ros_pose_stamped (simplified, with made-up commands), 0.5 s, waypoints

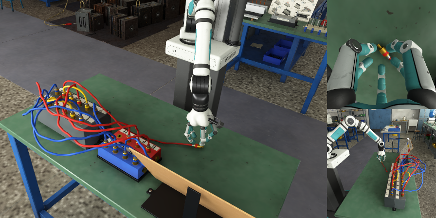R 556 342 52, -4 12 -99, 37 -92 -12, 43, tips 0 -29 147, 27 -9 147, 17 24 147, -17 24 147, -27 -9 147. Base. Camera 1390 678 798, -70 -44 -57, -57 82 6
pose: {position: {x: 0.5561, y: 0.3416, z: 0.0516}, orientation: {x: -0.980, y: -0.191, z: 0.010, w: 0.061}}
gripper: {position: 0.0425}
thumb: {thumb_x: 0.0000, thumb_y: -0.0293, thumb_z: 0.1466}
index: {index_x: 0.0273, index_y: -0.0089, index_z: 0.1465}
middle: {middle_x: 0.0174, middle_y: 0.0235, middle_z: 0.1469}
ring: {ring_x: -0.0171, ring_y: 0.0238, ring_z: 0.1469}
little: {little_x: -0.0273, little_y: -0.0091, little_z: 0.1466}
base: {forward: 0.0000, left: 0.0000, turn_left: 0.000}

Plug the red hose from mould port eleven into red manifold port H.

pose: {position: {x: 0.5616, y: 0.3315, z: 0.0286}, orientation: {x: -0.974, y: -0.217, z: 0.012, w: 0.060}}
gripper: {position: 0.0427}
thumb: {thumb_x: 0.0000, thumb_y: -0.0292, thumb_z: 0.1465}
index: {index_x: 0.0272, index_y: -0.0093, index_z: 0.1465}
middle: {middle_x: 0.0175, middle_y: 0.0239, middle_z: 0.1467}
ring: {ring_x: -0.0168, ring_y: 0.0236, ring_z: 0.1469}
little: {little_x: -0.0279, little_y: -0.0094, little_z: 0.1467}
base: {forward: -0.0001, left: -0.0001, turn_left: 0.000}
